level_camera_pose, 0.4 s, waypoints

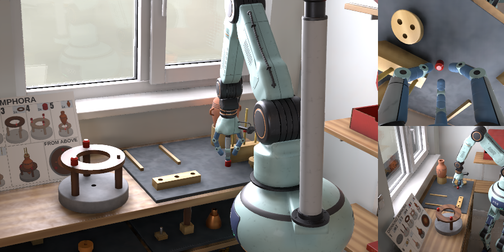R 173 767 1799, 6 100 7, -90 9 -43, 36, tips 0 -27 147, 23 13 146, -22 13 147. Base. Camera 830, 1 35 94, 100 -4 0
R543692700506600507410509457036t500500500i500500500m500500500 B500500500

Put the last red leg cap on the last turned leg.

R544696701516598508405517472024t500506498i493496497m508495497
